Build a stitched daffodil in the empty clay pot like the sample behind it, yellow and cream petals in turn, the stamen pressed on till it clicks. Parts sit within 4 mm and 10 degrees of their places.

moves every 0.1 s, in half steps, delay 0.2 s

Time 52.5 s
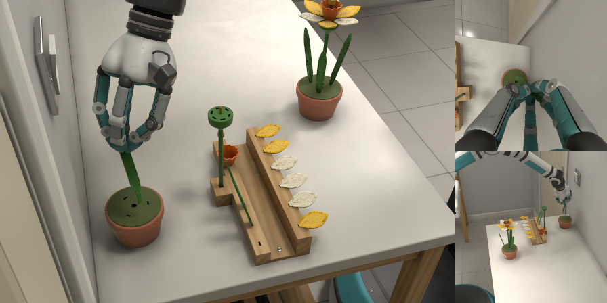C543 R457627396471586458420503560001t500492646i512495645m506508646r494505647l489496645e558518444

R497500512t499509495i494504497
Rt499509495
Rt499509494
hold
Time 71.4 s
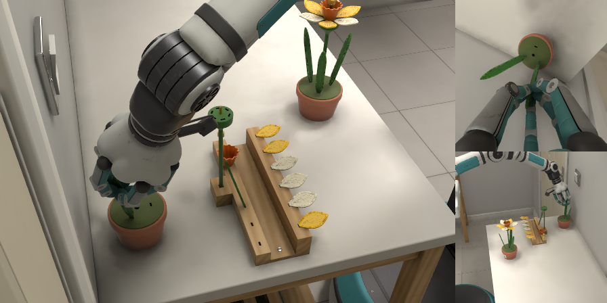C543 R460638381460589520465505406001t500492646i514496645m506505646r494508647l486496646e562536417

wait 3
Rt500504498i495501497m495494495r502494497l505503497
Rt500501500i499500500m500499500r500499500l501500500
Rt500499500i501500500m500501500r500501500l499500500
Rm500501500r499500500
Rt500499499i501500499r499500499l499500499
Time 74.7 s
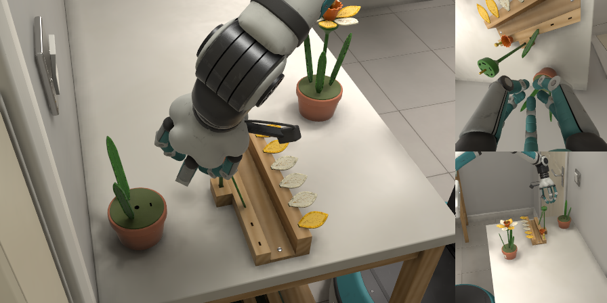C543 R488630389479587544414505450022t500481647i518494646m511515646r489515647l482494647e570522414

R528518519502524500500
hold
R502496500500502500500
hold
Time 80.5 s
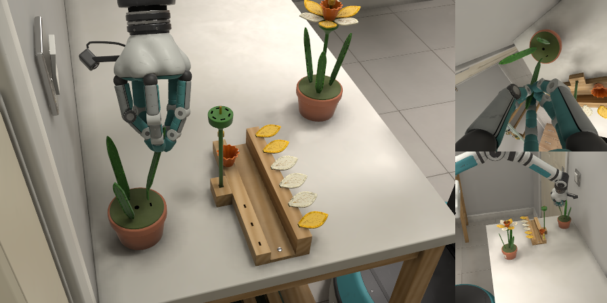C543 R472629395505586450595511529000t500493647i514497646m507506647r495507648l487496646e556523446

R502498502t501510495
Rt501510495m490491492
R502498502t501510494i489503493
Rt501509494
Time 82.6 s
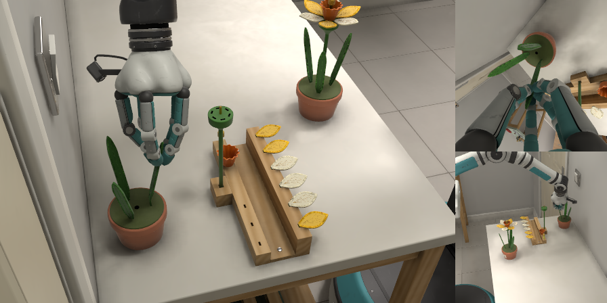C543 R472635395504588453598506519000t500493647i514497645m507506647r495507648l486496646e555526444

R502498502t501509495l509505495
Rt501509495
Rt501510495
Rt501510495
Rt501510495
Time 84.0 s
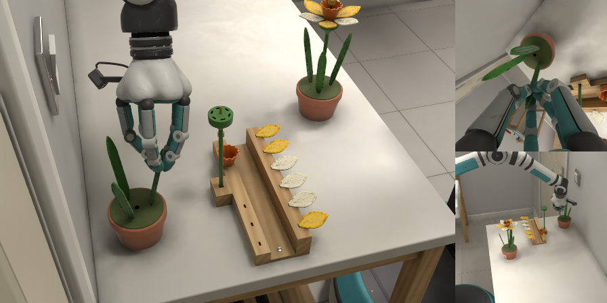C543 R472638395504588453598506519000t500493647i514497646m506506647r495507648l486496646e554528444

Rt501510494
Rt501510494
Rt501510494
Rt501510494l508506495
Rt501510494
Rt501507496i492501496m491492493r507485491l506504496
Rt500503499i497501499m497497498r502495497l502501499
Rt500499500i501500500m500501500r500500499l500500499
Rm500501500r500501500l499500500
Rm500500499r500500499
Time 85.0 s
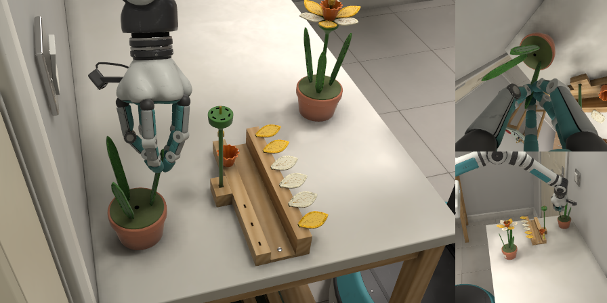C543 R472638395504588453598506519001t500492647i514496646m507506647r494507649l486495646e554528444

Rt500499500i501499500m500500499r499500499l499500500
Rt500497500i503499500m501502500r498502500l497500500
Rt500491499i508497500m503505500r496505499l493498500
Rt500490499i508497500m504507499r494508498l492498500
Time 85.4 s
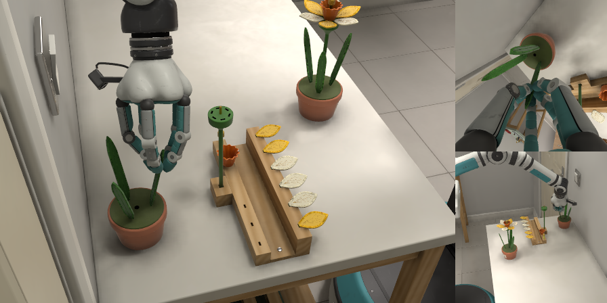C543 R472638395504588453598506519006t500490647i516496646m508508647r493510648l484495646e554528444

Ri505498501r496506499
Rt500497500m502504500r498503500l498499501
Ri499500500
Ri498500500l502500500
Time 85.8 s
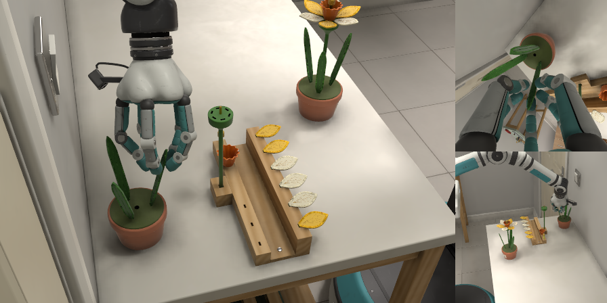C543 R472638395504588453598506519023t500481646i523493647m512515646r488516647l477493647e554528444

Ri497500500m500501500l503501500
Ri497501500l503501500
Ri497501500l503501500
Rl503501500
hold
R504492504
R503482506
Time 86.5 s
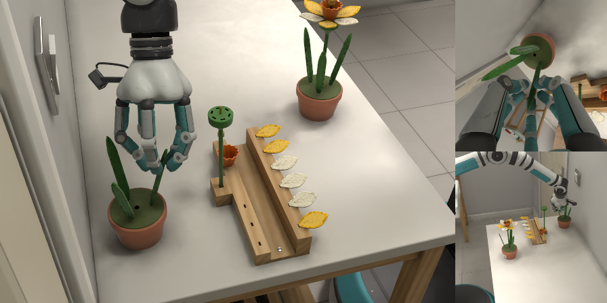C543 R472638395504588453598506519023t500481647i519494647m512516646r488516647l481494647e554528444

R505468511
R507458515500496500500t500498500i501499500m501501500r499501500l498499500
R507456515502488504500t500495500i505498500m503504500r497504500l495498500
R507458515503478508500t500492500i508497500m505507500r495507500l492497500
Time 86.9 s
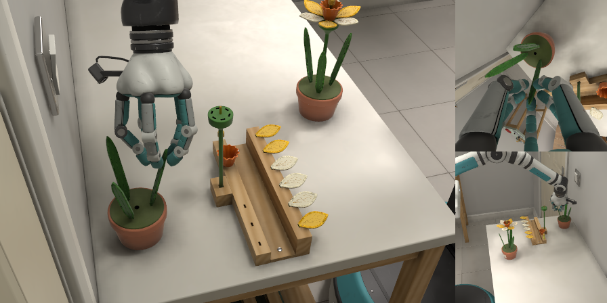C543 R473634396504588453598507520023t500480647i519494647m512516646r488516647l482494647e556523445

R507466513507462515500t500490500i510497500m506509500r494508500l490497500
R507472511508450519500t500492500i509497500m505508500r495507500l491497500
R509474509508446519500t500495500
R511474509508444519500l497499500
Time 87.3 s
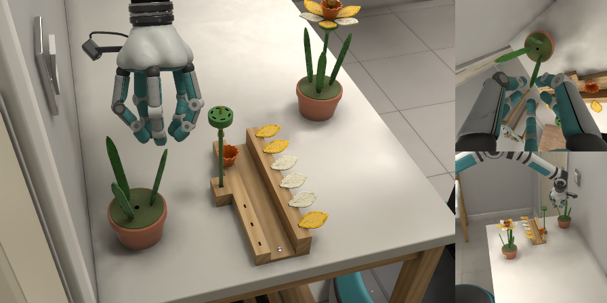C543 R474626399506590457590514541041t500471647i527491647m517523646r483523647l473491647e557519445

R513476511508444521500i501500500r499501500
R515480511508444521500
R517482512508444521500
R517482512508444521500
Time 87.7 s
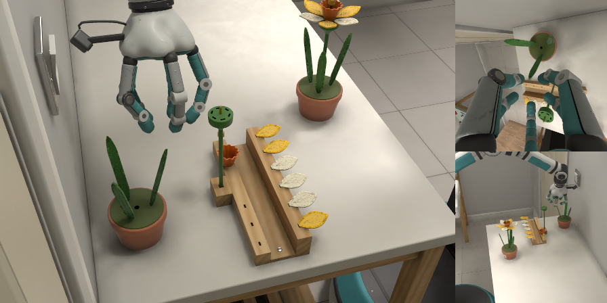C543 R476621401508594466562522575049t500468647i531490647m519527646r481526647l469490647e560515444

R519482512508444521500
R519484514508444521500
R521486514508444521500
R523488512510444519500
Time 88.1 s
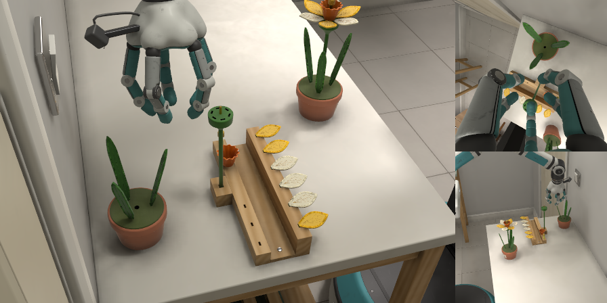C543 R479618403506596474527524593049t500468647i531490647m519527646r481526647l469490647e563510444

R523490512510444519500
R523492514508444521500
R525492514508444521500
R525492514508444521500
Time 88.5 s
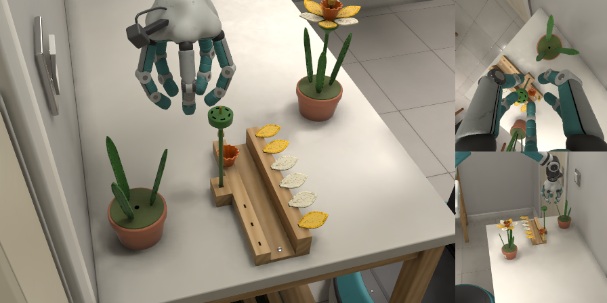C543 R484616406499599483476516596049t500468647i531490647m519527646r481526647l469490647e570501443

R525494514508444521500
R525498514508444521500
R525498514508444519500
R525498514508444519500
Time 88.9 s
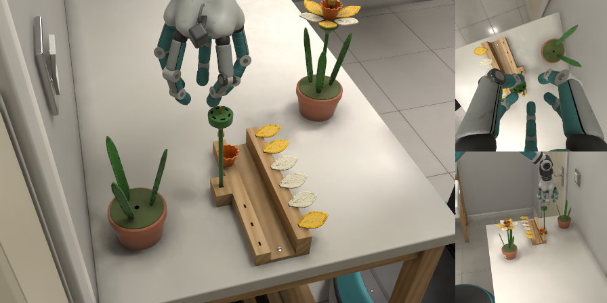C543 R489615409490599487437504577049t500468647i531490647m519527646r481526647l469490647e576494444

R525500514508444521500
R525502514508446521500
R525504512508446521500
R523506512508444521500
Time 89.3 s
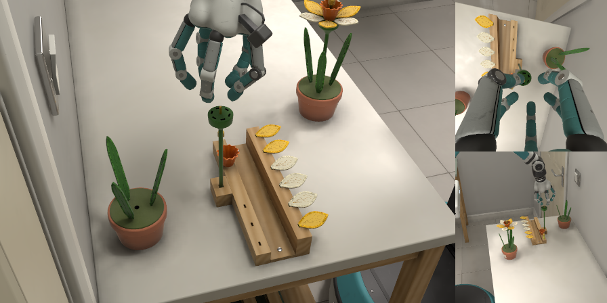C543 R494615412480597486411488544049t500468647i531490647m519527646r481526647l469490647e582489445

R519510512508450519500
R513512509507460515500
R507506507503476508500
hold
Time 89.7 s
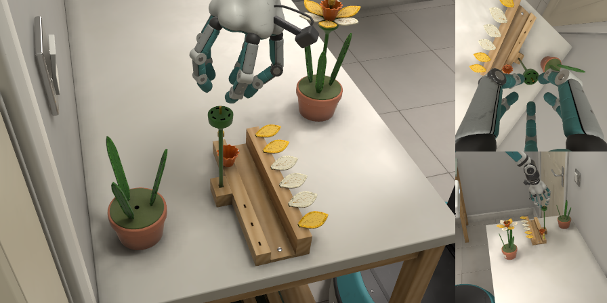C543 R497617414472595483404474510049t500468647i531490647m519527646r481526647l469490647e585487447

hold
hold
hold
hold
hold
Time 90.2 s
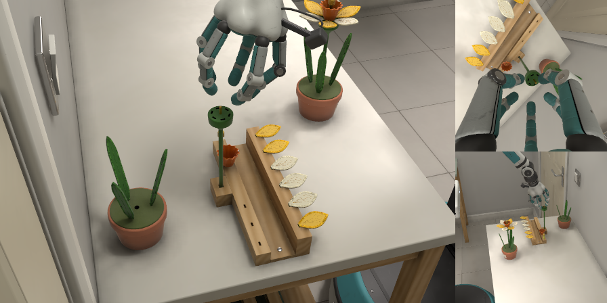C543 R498618414471594482405470499049t500468647i531490647m519527646r481526647l469490647e585486447

R500506500
R498514496
R493526491
R489536489
R489538491
R493532493t500502500i498501500m500499500r501498500l502501500
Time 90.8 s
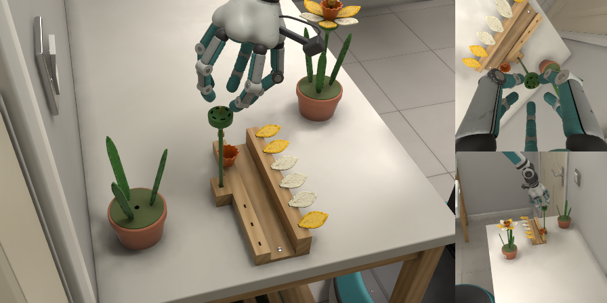C543 R497621413471594482405470499049t500468647i531490647m519527646r481526647l469490647e582488446

R496520498t500505500i495502500m498496500r503495500l505502500
R498510500
R500504502t500505500i495501500m497497500r504495500l505502500
Rt500505500i495501500m497497500r504495500l505502500
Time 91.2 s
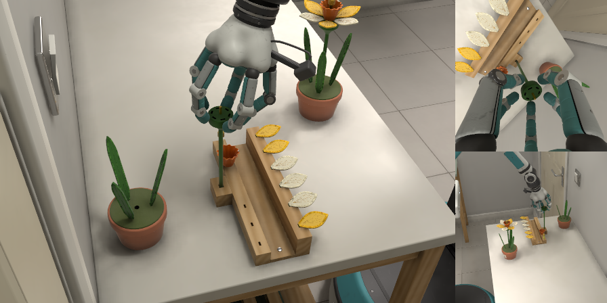C543 R495629411471594482405470499044t500471647i528491647m518525646r482524647l472491647e577494444

Rt500505500i495501500m497497500r504495500l505502500
Rt500501500i498501499m500499500r502498499l502500499
Rt500505497i492503496m495494497r506492495l508502496
Rt500510495i485505492m491488493r510487491l515504492
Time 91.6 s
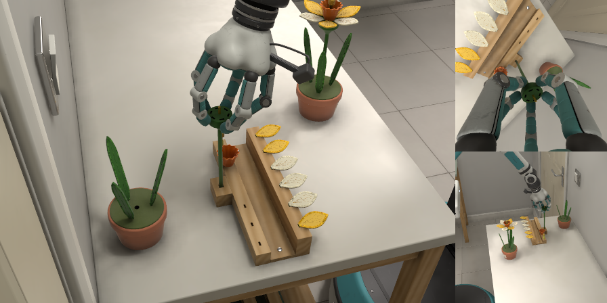C543 R495629411471594482405470499037t500474647i525492647m517523647r485521648l476492648e577494444

Rt500513493i481506490m489485490r512484489l518506490
R502494502m489486491l517506491
R502490502r511485491
R502482502m490487492
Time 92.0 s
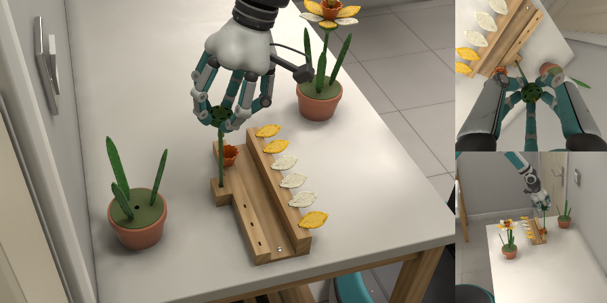C543 R495629411471594482405470499034t500475646i524492646m516521646r486519646l477492646e577494444

R502474502
R502466502
R498462502
R476456498500510500500
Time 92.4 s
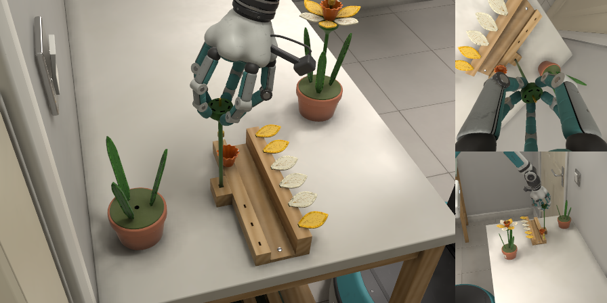C543 R495625411471594482405470499034t500475646i524492646m516521646r486519646l477492646e579492444

R450454493498522500500
R429458487498530500500
R417466484498532500500
R419474482498530502500
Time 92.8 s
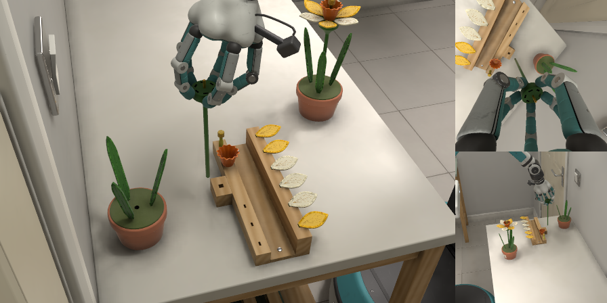C543 R485615409469594485405470513034t500475646i524492646m516521646r486519646l477492646e579492444

R433482484498526502500
R463490490498516502500
R488494499
hold
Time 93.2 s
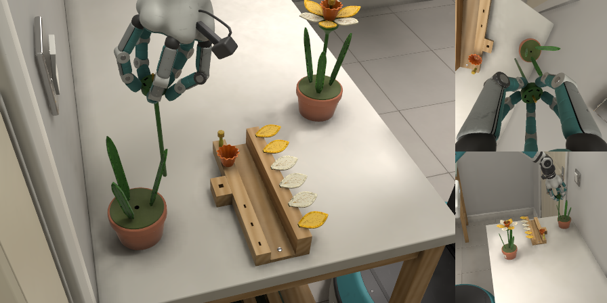C543 R470611405466594490409471530034t500475646i524492646m516521646r486519646l477492646e573498441

hold
hold
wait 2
R498500496
R493500487
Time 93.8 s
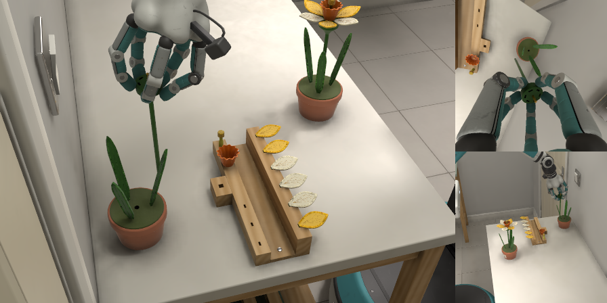C543 R470611405466593490410470531034t500475646i524492646m516521646r486519646l477492646e573498441

R484502474
R477502464
R474502457
R476504460500498500500i482504491r512486491
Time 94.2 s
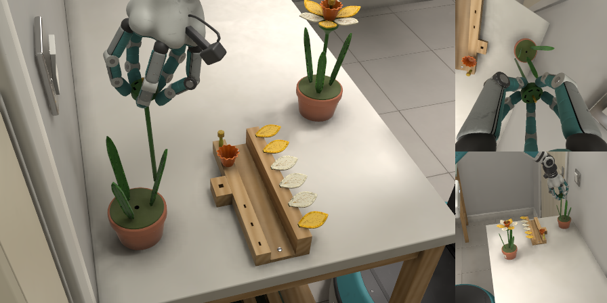C543 R467612401466593490410470531034t500475646i524492646m516521646r486519646l477492646e571502438

R481506470
R490508483
R496508496
R500510502
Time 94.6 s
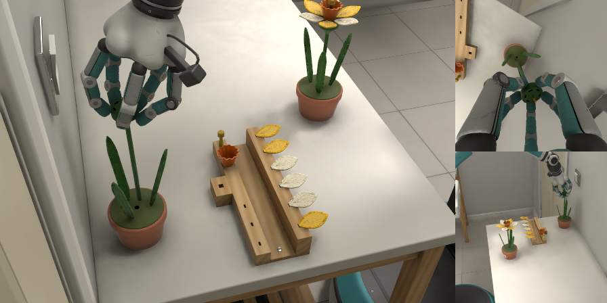C543 R462613392466594490409470530034t500475646i524492646m516521646r486519646l477493646e567508434

R502510502
R502514502
R502518502
R502522504
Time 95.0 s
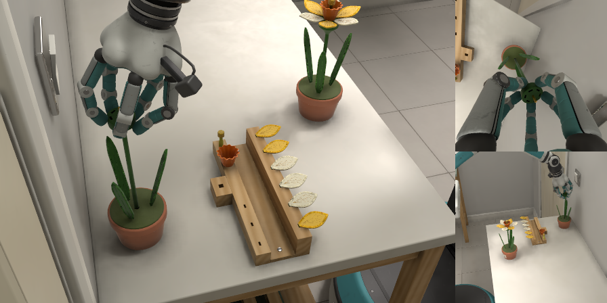C543 R462616392466594490409470530034t500475646i524492646m516521646r486519646l477493646e566510434

R502524504
R502524502
R502518502
R502510502
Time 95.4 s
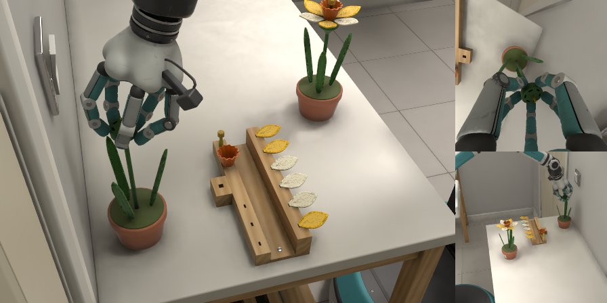C543 R462621392466594490409470530034t500475646i524492646m516521646r486519646l477493646e565512433

R502502502
Ri482505491r511485491l516504492
R502498502
hold
